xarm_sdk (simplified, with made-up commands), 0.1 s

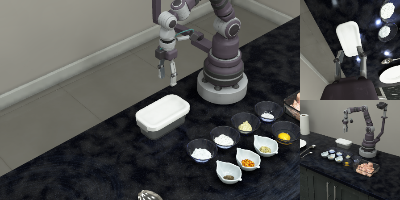R 263 11 1085, 0 0 -100, 0 100 0, 39. Camera 1066 904 1951, -50 -61 -62, -76 65 -2
arm.set_servo_cartesian([262.6, 11.4, 1084.6, 179.8, 0.2, 179.9])
arm.set_gripper_position(360)

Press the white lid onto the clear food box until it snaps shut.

arm.set_servo_cartesian([260.3, 11.2, 1090.4, 179.9, 0.1, 179.9])
arm.set_gripper_position(688)
